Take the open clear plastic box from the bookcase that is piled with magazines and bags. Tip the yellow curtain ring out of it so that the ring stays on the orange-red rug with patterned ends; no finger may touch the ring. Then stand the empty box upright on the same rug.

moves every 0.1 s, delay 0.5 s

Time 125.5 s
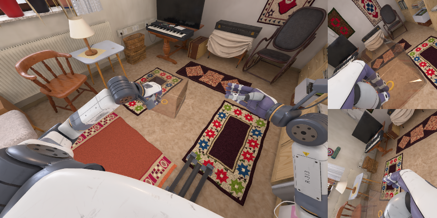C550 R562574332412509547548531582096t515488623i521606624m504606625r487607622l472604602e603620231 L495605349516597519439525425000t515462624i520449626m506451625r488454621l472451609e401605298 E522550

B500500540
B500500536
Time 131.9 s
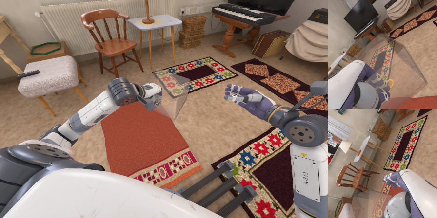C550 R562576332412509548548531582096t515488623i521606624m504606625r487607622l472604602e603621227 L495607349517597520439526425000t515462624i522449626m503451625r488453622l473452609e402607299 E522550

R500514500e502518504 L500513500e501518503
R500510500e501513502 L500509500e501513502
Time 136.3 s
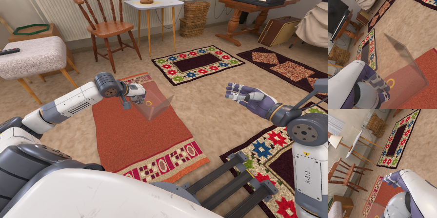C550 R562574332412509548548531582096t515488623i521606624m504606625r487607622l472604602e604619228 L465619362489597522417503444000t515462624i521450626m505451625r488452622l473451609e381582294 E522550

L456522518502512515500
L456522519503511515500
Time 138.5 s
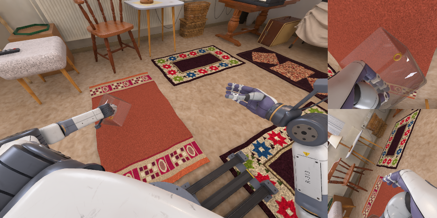C550 R562574332412509548548531582096t515488623i521606624m504606625r487607622l472604602e604619228 L399668387424520562454417470000t514462624i521450626m505451626r487451622l474450608e391602288 E522550

L517506488512498512500t501469485i498517492r501507496
L517504487511498512500
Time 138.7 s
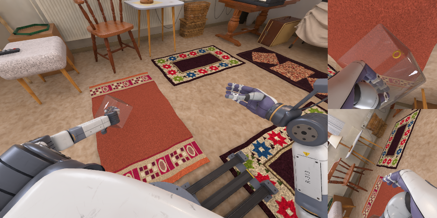C550 R562574332412509548548531582096t515488623i521606624m504606625r487607622l472604602e604619228 L402672384420502560466416458000t514463624i521450625m505451626r487451622l473449608e397610286 E522550

L517503487511499512500
L517502487511499512500t501468485i497515493r502506497
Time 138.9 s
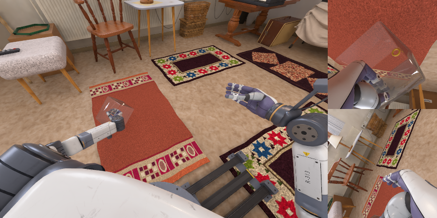C550 R562574332412509548548531582096t515488623i521606624m504606625r487607622l472604602e604619228 L405674382419492558473417451000t514463624i521451625m505451626r487451622l473449608e403616285 E522550

L517503487511499511500
L516503488511498511500
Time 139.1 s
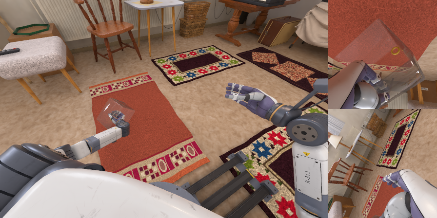C550 R562574332412509548548531582096t515488623i521606624m504606625r487607622l472604602e604619228 L408675380419480556481419444000t514463624i521451625m505451626r487451622l473449608e408620284 E522550

L514502489510498510500i496514494
L513501490508499509500
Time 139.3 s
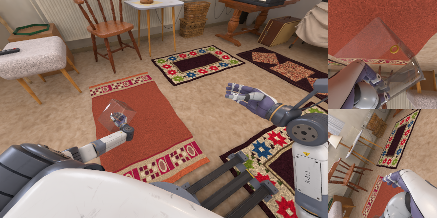C550 R562574332412509548548531582096t515488623i521606624m504606625r487607622l472604602e604619228 L412676377421469552489423438000t514463624i522451625m505451625r487451622l473449608e413623283 E522550

L509501493506500507500
L505501496504500504500i498515493
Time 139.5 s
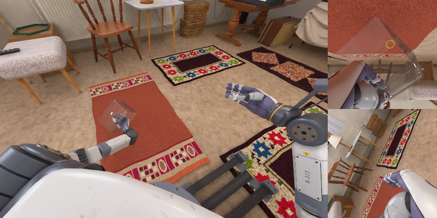C550 R562574332412509548548531582096t515488623i521606624m504606625r487607622l472604602e604619228 L416676374423459549495427432000t515463625i523451625m505451625r487451622l473449608e419625283 E522550

L502500498
L501499499
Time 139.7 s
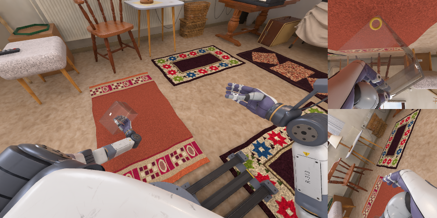C550 R562574332412509548548531582096t515488623i521606624m504606625r487607622l472604602e604619228 L419676371426449544502433426000t515463625i523451625m505451625r488451622l473449608e425627284 E522550

Li500517492
hold
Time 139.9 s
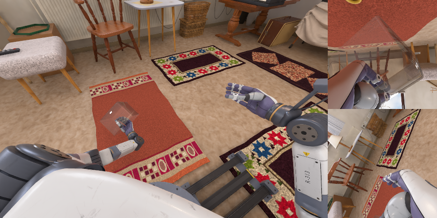C550 R562574332412509548548531582096t515488623i521606624m504606625r487607622l472604602e604619228 L422676369429443541506437423000t514463625i521451625m505451625r488451622l473449608e429629285 E522550

hold
L502500500501499499500
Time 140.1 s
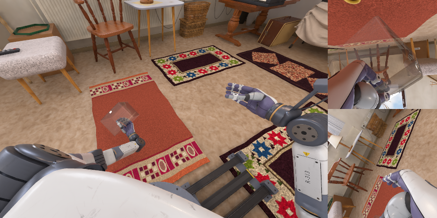C550 R562574332412509548548531582096t515488623i521606624m504606625r487607622l472604602e604619228 L423676368431440540507439421000t514463624i520451625m505451625r488451622l473449608e430629285 E522550

L505500500501499496500
L510500500501499491500
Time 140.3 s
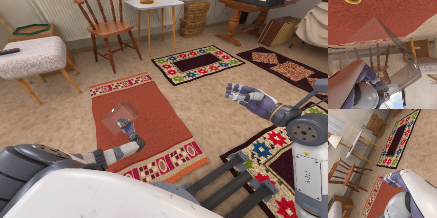C550 R562574332412509548548531582096t515488623i521606624m504606625r487607622l472604602e604619228 L423676368431440540507439421000t514463624i519451625m505451625r488452622l473449608e430629285 E522550

L513500499501499488500t502468484r501505497
L517500499501499484500
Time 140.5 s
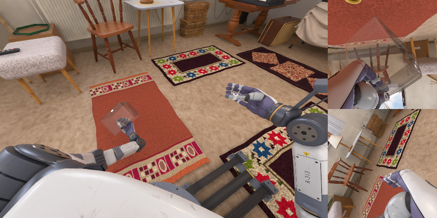C550 R562574332412509548548531582096t515488623i521606624m504606625r487607622l472604602e604619228 L423676368431440540507439421000t514463624i520451625m505451625r488452622l473449608e430629285 E522550

L519500499501498482500
L521501499501498481500
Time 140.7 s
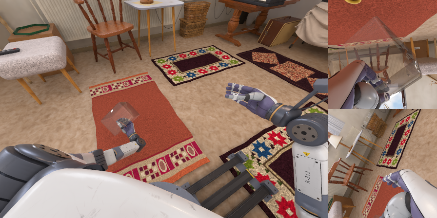C550 R562574332412509548548531582096t515488623i521606624m504606625r487607622l472604602e604619228 L423676368429441539507439421000t514463625i520451625m505451625r488452622l473449608e430629285 E522550

L521501499501498481500i499516493
L520500499502498481500
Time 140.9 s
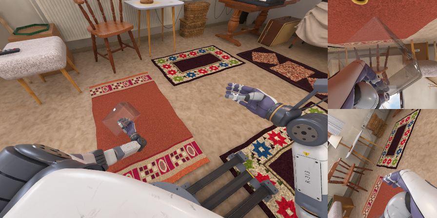C550 R562574332412509548548531582096t515488623i521606624m504606625r487607622l472604602e604619228 L425677368425446539503439421000t514463624i520451625m505451625r488452622l473449608e430629284 E522550

L520499499502498481500
L519498498501498481500t503467484i498514493m500510494
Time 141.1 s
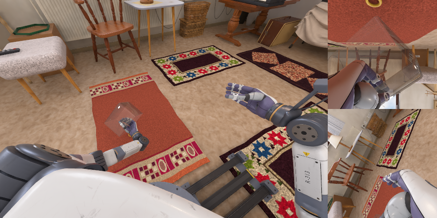C550 R562574332412509548548531582096t515488623i521606624m504606625r487607622l472604602e604619228 L429677367419456538496439421000t514463624i520451625m505451625r488451622l473449608e430630282 E522550

L519497498501499482500i498513494
L519495499501499482500i498512495
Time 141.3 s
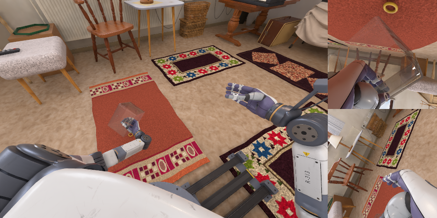C550 R562574332412509548548531582096t515488623i521606624m504606625r487607622l472604602e604619228 L433678367413468536489440421000t514463624i520451625m505451625r488451622l473449608e430630281 E522550

L519494499501498481500t504466484i497508497m501508496
L519494499501498481500i495505498
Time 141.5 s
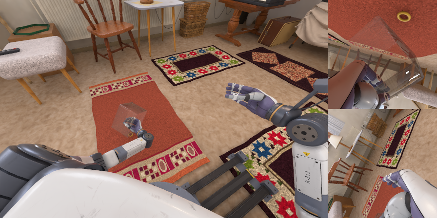C550 R562574332412509548548531582096t515488623i521606624m504606625r487607622l472604602e604619228 L437679367408481535482443420000t514464624i521452625m505451625r488451622l473449608e430631280 E522550

L518494499502498481500
L518494499502498481500i497511495
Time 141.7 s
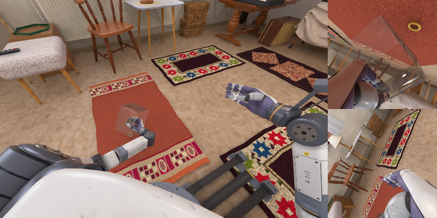C550 R562574332412509548548531582096t515488623i521606624m504606625r487607622l472604602e603619228 L441679366406494533475446420000t514464625i522453624m504451625r488451622l473449608e430631278 E522550

L518494499501498481500i499515493
L519494498501498481500
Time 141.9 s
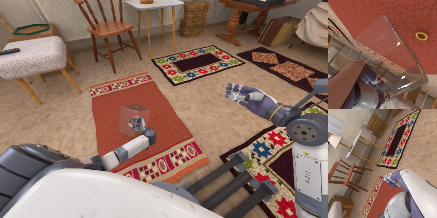C550 R562574332412509548548531582096t515488623i521606624m504606625r487607622l472604602e603619228 L445678366406506533469450419000t514465625i525455624m503451625r488450622l473449608e430631277 E522550

L519494499501498481500
L518494499501498481500t504469485i501518492
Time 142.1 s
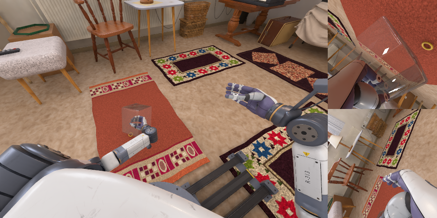C550 R562574332412509548548531582096t515488623i521606624m504606625r487607622l472604602e603619228 L449678365407519531463455419000t514464624i522452625m503451626r487450622l473449608e430632276 E522550

L517496499501498481500
L517500498501498481500
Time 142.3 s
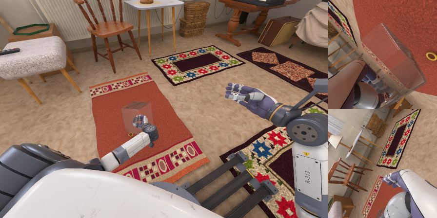C550 R562574332412509547548531582096t515488623i521606624m504606625r487607622l472604602e603619228 L453677365410532530458461418000t514462624i521450626m502450626r487450622l473449608e431632274 E522550

L517503499502498481500i499516492m502510494l499500500
L517507499502498481500
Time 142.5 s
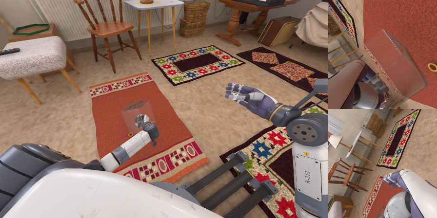C550 R562574332412509547548531582096t515488623i521606624m504606625r487607622l472604602e603619228 L458676365415545529455468417000t513462624i518450625m502450626r487450622l473449609e431633273 E522550

L517509498501499481500
L516511498501499481500
